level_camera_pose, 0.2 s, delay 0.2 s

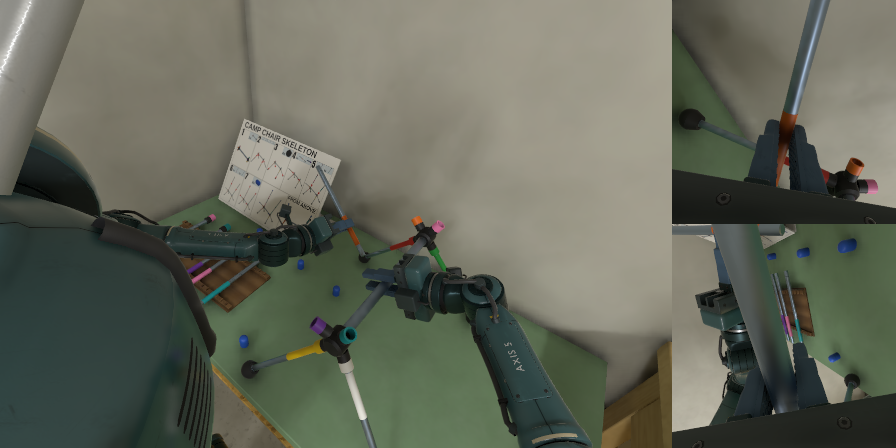R 108 462 422, -72 44 53, 35 90 -26, 18. L 65 481 614, 75 15 64, 44 -84 -32, 11. Base. Camera 677, 5 61 79, 100 -8 0
R527616355428544553535590474018 L516620404575515564544416468011 B500500500

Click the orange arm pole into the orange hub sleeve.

R527618355428544553535590474000 L521614405575515564544416468000
